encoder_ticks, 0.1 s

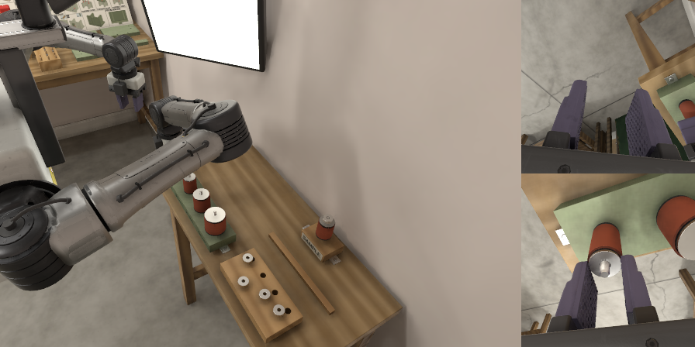R joints 99 -7 -112 94 97 -66 105, 397 141 98, 2 0 -100, -12 -99 0, 26. L joints 100 80 -99 135 92 -90 99, 350 350 189, 0 0 -100, 70 -72 0, 39. Torso joints 273. Base. Camera 131 -699 842, 42 61 -67, 85 -53 6
3178,1968,769,3123,3153,1294,3243,26,3187,2954,925,3579,3096,1028,3175,39,273,0,0,2048

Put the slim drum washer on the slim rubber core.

3178,1968,769,3123,3154,1294,3243,36,3187,2955,925,3579,3096,1028,3175,39,273,0,0,2048
